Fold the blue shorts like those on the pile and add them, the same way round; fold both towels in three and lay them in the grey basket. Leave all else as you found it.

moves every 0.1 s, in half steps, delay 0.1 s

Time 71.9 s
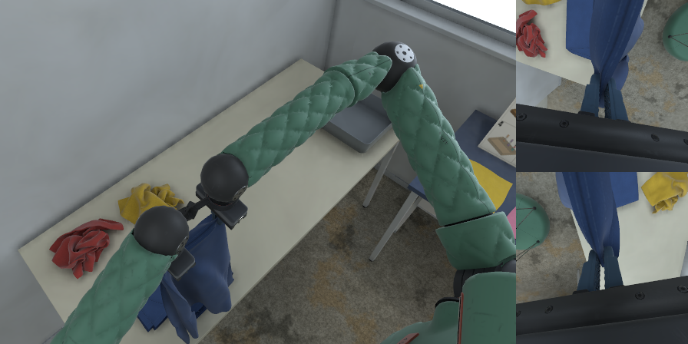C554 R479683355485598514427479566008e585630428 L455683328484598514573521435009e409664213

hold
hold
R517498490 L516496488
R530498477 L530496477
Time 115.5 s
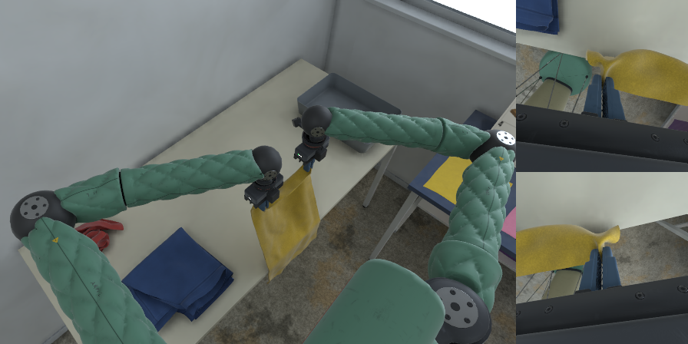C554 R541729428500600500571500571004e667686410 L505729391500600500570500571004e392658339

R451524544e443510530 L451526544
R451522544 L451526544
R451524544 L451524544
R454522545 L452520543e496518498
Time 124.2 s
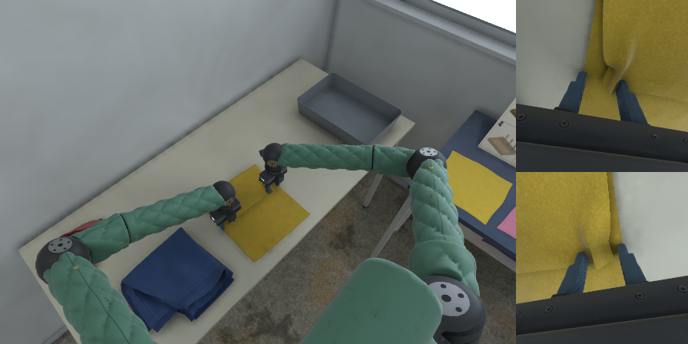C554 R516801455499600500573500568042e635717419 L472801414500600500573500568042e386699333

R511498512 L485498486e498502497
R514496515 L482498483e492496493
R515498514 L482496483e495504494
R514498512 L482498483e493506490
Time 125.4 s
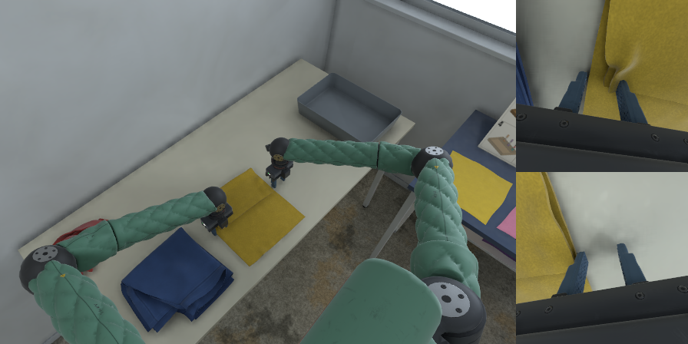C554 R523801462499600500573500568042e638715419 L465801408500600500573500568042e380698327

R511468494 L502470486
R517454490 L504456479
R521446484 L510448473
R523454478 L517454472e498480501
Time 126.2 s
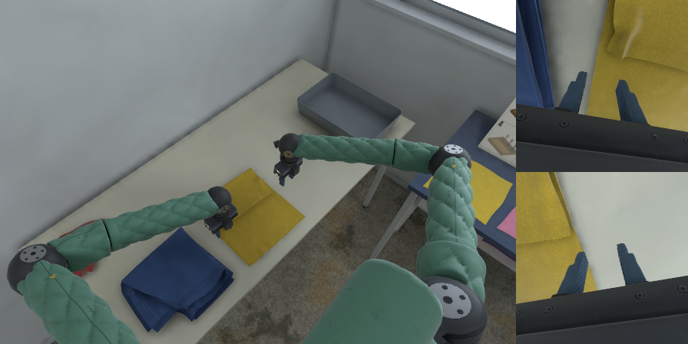C554 R531788455499600500573500568042e649709416 L472788399500600500573500568042e378691325

R525482454e520492493 L539484468
R527484450e524496489 L545486466
R528488447e528498487 L548486467
R527488440e525500486 L554488465
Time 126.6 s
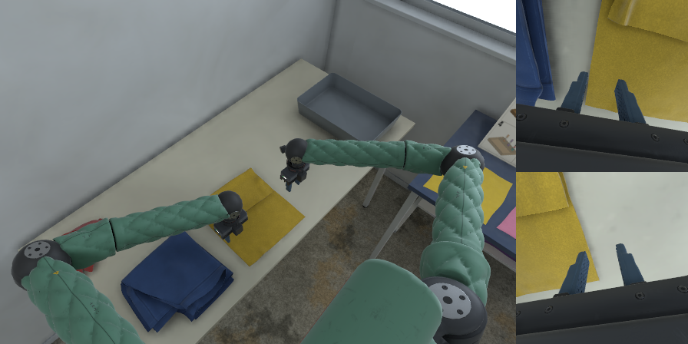C554 R537785446500600500573500568039e656707413 L481785393500600501573500568039e379691327

R528490434e526498485 L560490463
R529492431 L564492465
R529492431 L564494465e535512536
R522494439 L557496470e534508535
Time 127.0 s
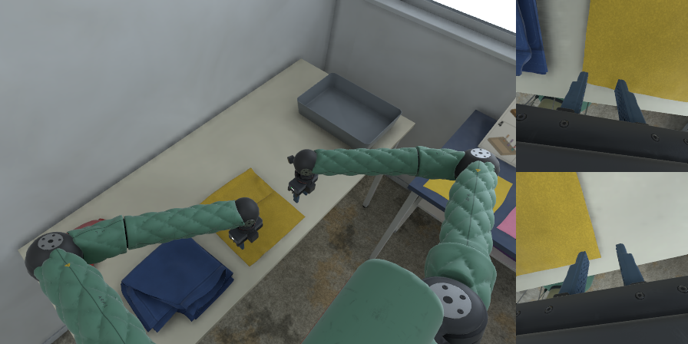C554 R543783431500600500573500568039e664705409 L494783385500600501573500568039e384692332

R514496455 L542496479
R505498474 L520498487
hold
hold
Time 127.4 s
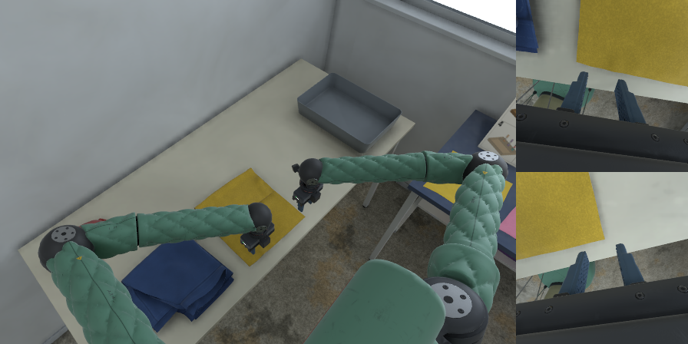C554 R546783424500600500573500568039e668705406 L502783382500600500573500568039e389692338

hold
R495502494 L496504495
R492510489 L493510490
R486520485500498500500 L488520487500498500500
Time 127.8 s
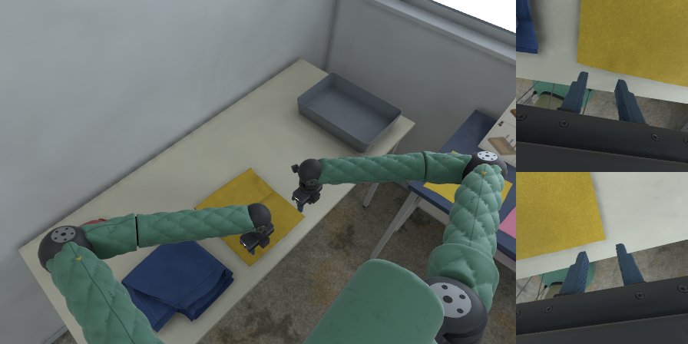C554 R545784423500600500573500568039e668705406 L501784381500600500573500568039e389693337

R481526484 L484528485
R481530484 L485532486
R485532486 L487530490
R492532489 L491532492
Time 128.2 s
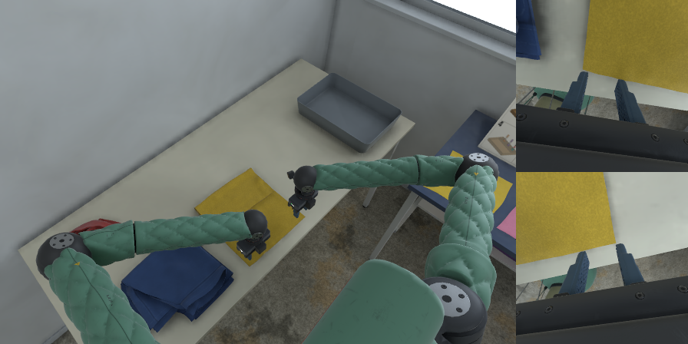C554 R542790420500600500572500569039e665709407 L498790379500600500572500569039e387697335

R495532494 L495534494500498500500e506522501
R496532495e485514506 L498534494e510520503
R498532497 L499532496500500500500e507522502
R499526498 L498526497e506520501
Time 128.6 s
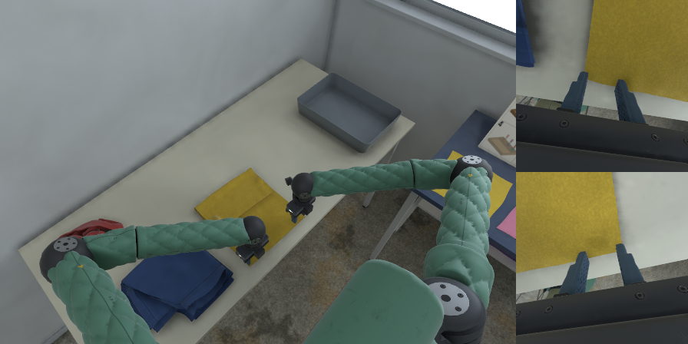C554 R541798419500600500572500569039e663712408 L497798378500600500572500570039e387701334

R500520497 L499520498
R500506497
R500500497500498500497 L500500497500500500497
hold
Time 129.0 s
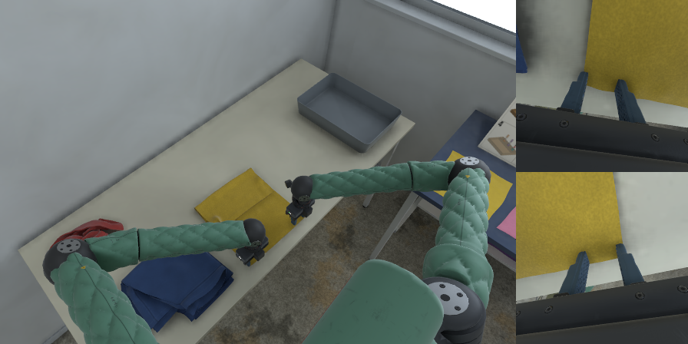C554 R541802419500600500572500569039e662714408 L497802378500600500572500569039e388703334

hold
hold
hold
R498498497502500499495 L500500500500500500496
R496498495502500499490 L500500500500500500490
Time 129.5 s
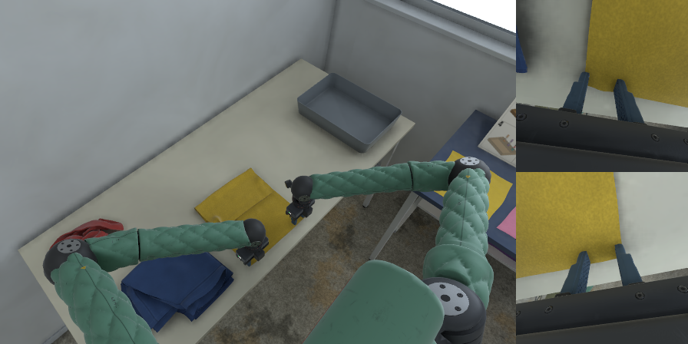C554 R541802419500600500572500570032e662714408 L497802378500600500572500569033e388704334

L502500499
R496498495500500500496 L502500499500500500496
L503500500
R496498495500500500494 L500500500500500500495
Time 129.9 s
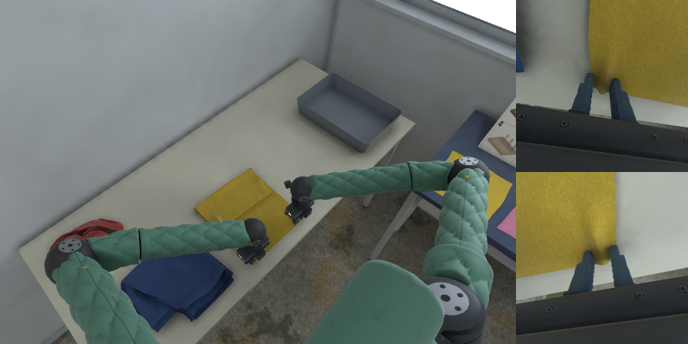C554 R540802419500600500572500569023e661714408 L498802379500600500572500569023e388704334

R496498495 L500500500
R496498495500500500495 L502500499500500500494
R496500495 L503500500
R498500494502500499496 L502500499498500501496
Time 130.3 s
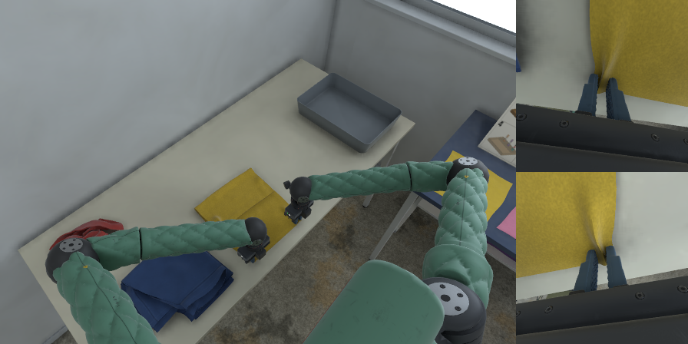C554 R539802418499600500572501570013e661715408 L499802379500600500572500569013e389704335

R498498494 L502500499
R498498497500500500497 L502500499500500500497
R498498497 L502500499
R498498497 L502500499
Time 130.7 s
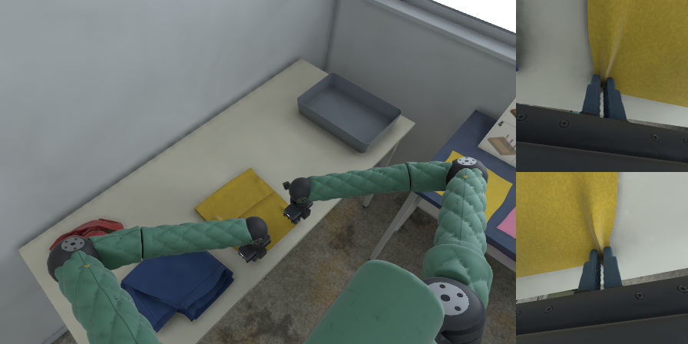C554 R539802418499600500572501570006e661715408 L499802380500600500572500569006e389704336

R496498495 L502500499
L502500499
hold
hold
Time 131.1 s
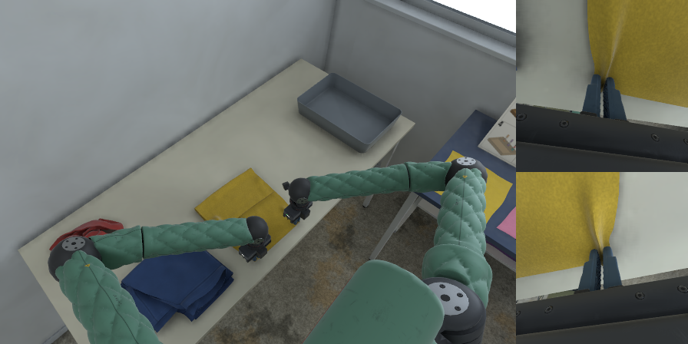C554 R538802417500600500572500569006e660715408 L500802380500600500572500569006e390704336

hold
R497488500499500498500 L498488501499500498500
R496474501498500497500 L497474502498500497500
R492458506495500494500 L492460506495500494500e492478496
R489450508494500492500 L489450508492500493500
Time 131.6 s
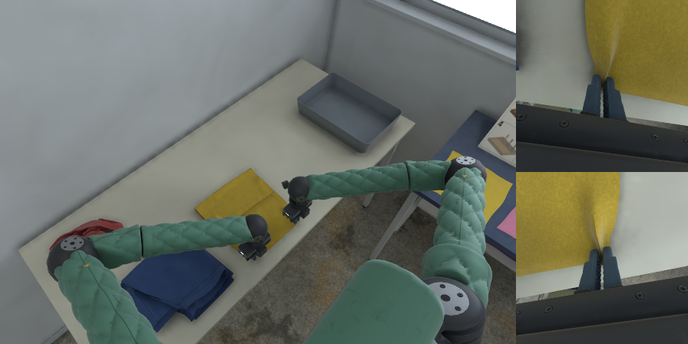C554 R538800418501600499572500569006e660715409 L499800381501600499572500569006e389703335

R484448512491500492500 L486448511491500492500
R484452515490500490500 L484454512490500490500
R482456519489500488500 L480456517489500488500
R478458521486500485500e447486530 L477458520488500487500
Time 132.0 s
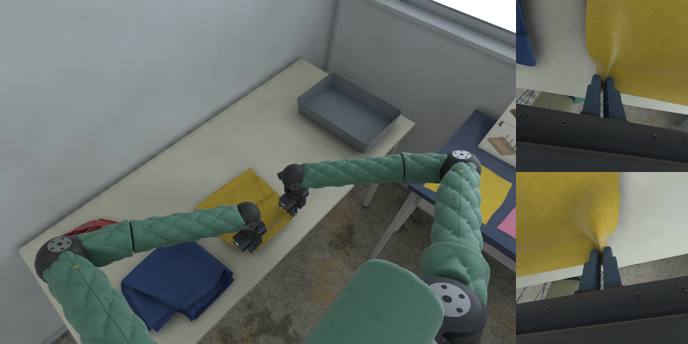C554 R535790421507599493572500569006e655711413 L496790384507599492572500569006e385698333

R474460522486502485500 L474460522485500486500
R472460526486500485500 L472462526485500486500
R470466527485500486500 L470466527485500486500
R470470527485500486500 L470472527486500485500e494506492
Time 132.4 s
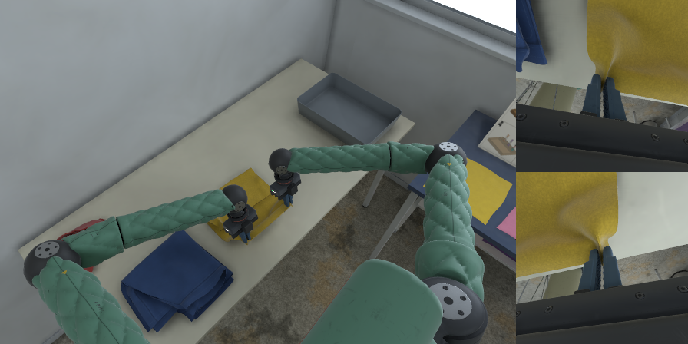C554 R530781426517597482572500569005e644708418 L491781389517597482572500569006e382696329

R470476527485500484500 L469478528486500485500e499512496
R467478530486500485500 L469480528485500486500e503514500
R466480531486500485500 L467482530485500486500e505516504
R467484532486500485500e415486523 L467484532485500486500e508520507
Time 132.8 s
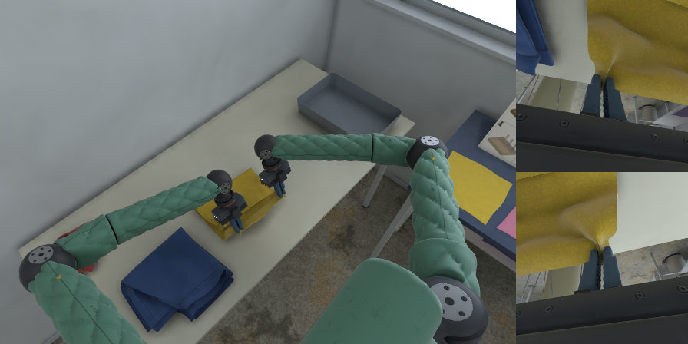C554 R523776433527592471572500569005e631707423 L485776396528592471572500569006e380697327

R467486532486500485500e414466525 L465486534486500485500e512522509
R467486532486500485500e410464523 L466488531486500485500e514520512
R464490532488500487500e404466519 L466492531485500486500
R465494534488500487500e405474513 L465496534486500488500
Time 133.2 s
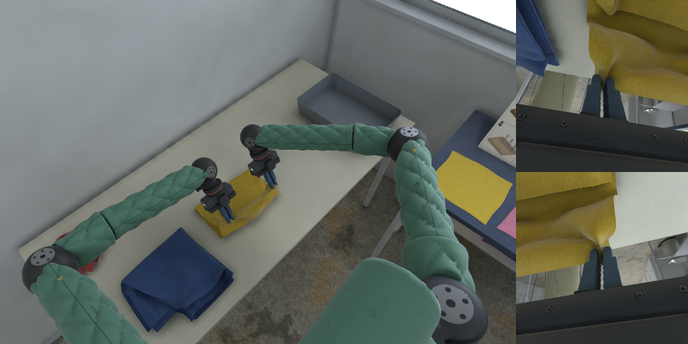C554 R516774441537584461572500569005e615701428 L477774404537584461572500569006e381699327

R465502534489500488500e404478509 L465504534489500488500
R467510532490498490500e398484507 L467510532489500488500
R467512532490498490500e392488503 L466514531489500488500
R468516531490500490500e393496497 L467518530490500490500
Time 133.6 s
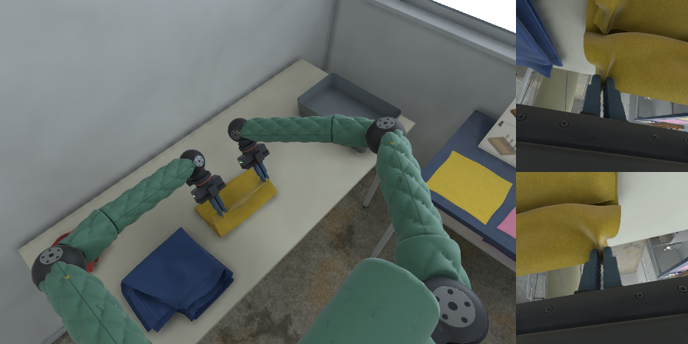C554 R508775449544576453572500569005e597694430 L469775412545576453572500569006e384703330

R470520530492500489500e391500491 L469520528491500492500
R473522528493500490500e393506487 L473522528492500493500
R472526526494500492500e394518482 L474530525492500493500
R475530524495498494500e397538479 L475532524494500495500
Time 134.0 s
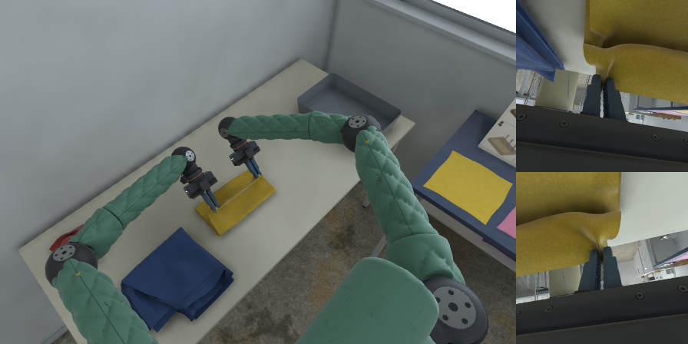C554 R501780456550569447572500569005e579691430 L463780419550569448572500569006e388708333

R477536522496498495500e408554474 L477534522495500496500
R480538520498500497500e414562472 L480538520495500496500
R488532514499500498500e428554474 L485532514
R493522508 L492522509
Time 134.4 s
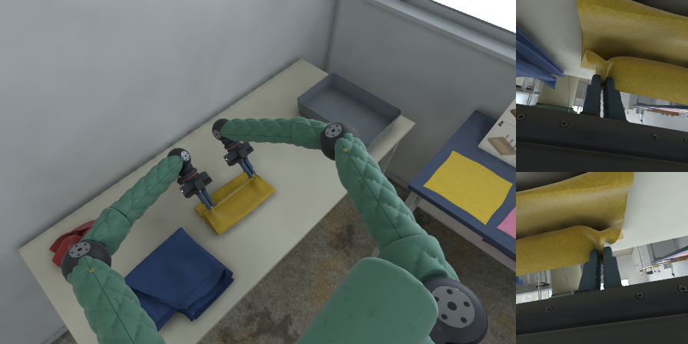C554 R496788461553565445572500569005e564698426 L457788424553564444572500569006e394714337

R497510502 L497510502
hold
hold
hold
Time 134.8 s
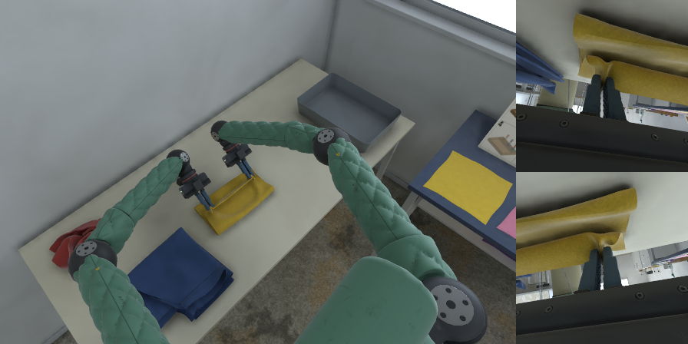C554 R494791463553565445572500569005e560700425 L456791426553564444572500569006e396716338

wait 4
R503496498
L502496499
hold
hold
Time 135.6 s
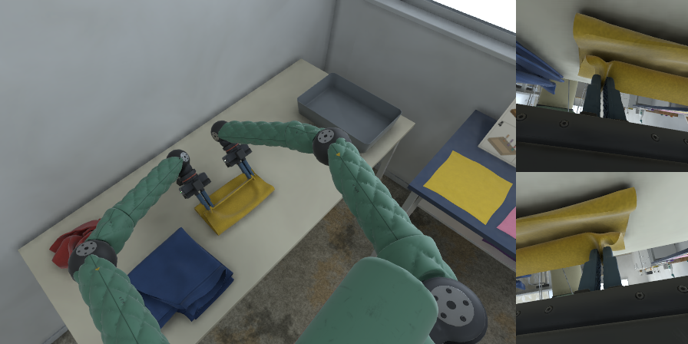C554 R494791463553565445572500569005e560700425 L456791426553564444572500569006e396716339

R503498500500500500504 L498498497500500500504
R504498505500500500514 L495498496500500500514
R505496506 L492498496
R504496505500500500517 L492496496500500500510
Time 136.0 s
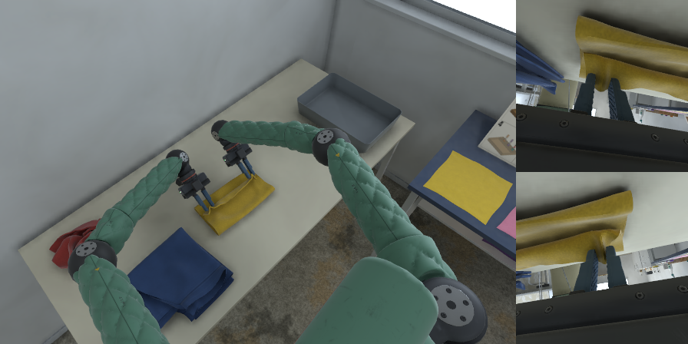C554 R495791464553565445572500569020e560701425 L455792426553564444572500569020e396716338

R505496506 L492496496
R504496505 L495496496
R504496502 L498498497
hold
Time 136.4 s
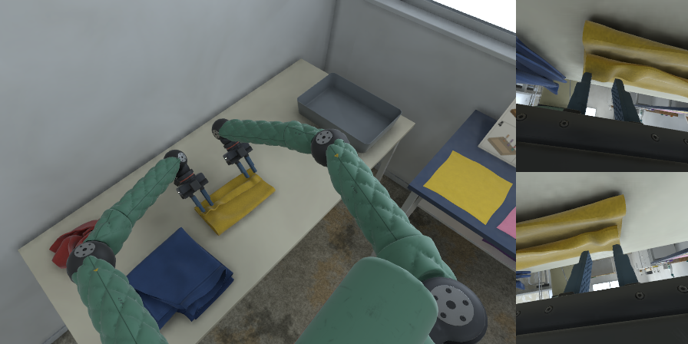C554 R495791466553565445572500569030e559701424 L453791425553564444572500569030e395716338

hold
hold
R496496508501500502503 L489494506502500503503
R487492520504500505507 L478492514505500504508
R479486528506500505500 L470486523506500505500
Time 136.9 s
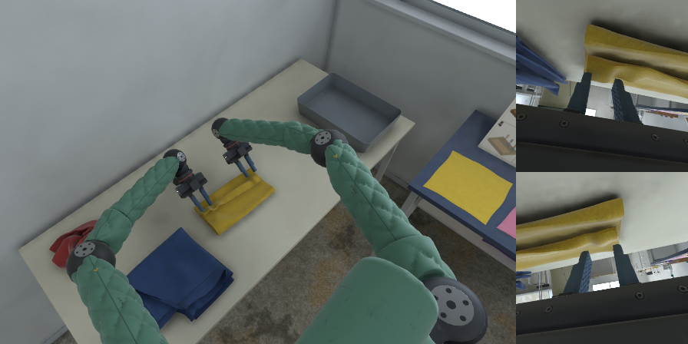C554 R494791467552565445572500569037e558702424 L452791427553565445572500569030e395715338

R477480532509500506503 L468482524509500508500
R481476524513498510500 L472476519512500513500
R489472516516498515500e492482499 L481472512516500515500
R496466511519500518500 L489464506519502518500
